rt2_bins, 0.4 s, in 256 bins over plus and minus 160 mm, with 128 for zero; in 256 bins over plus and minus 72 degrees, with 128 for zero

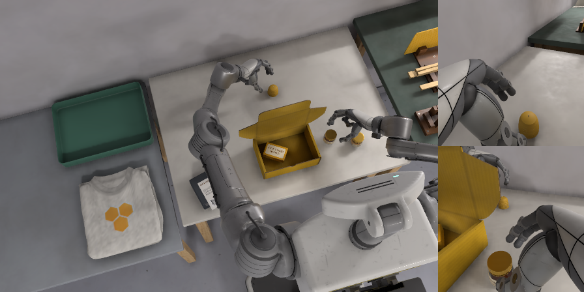R 496 -209 65, -3 62 -78, 98 17 10, 59, tips 13 14 134, 26 89 135, 7 89 135, -11 43 71. L 768 -9 93, -26 -43 -86, -76 64 -9, 65, tips 12 -10 134, 25 -91 136, 7 -92 135, -11 -43 71. Base. Camera -37 299 1561, 37 -4 -93, -26 -96 -6

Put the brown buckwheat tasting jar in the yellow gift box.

0 126 140 112 128 128 128 143 129 131 129 128 123 128 128 123 128 128 128 128 128 128 128 128 128 128 94 128 128 128 128 128 128 128 128 128 128 128 128 128 128 128
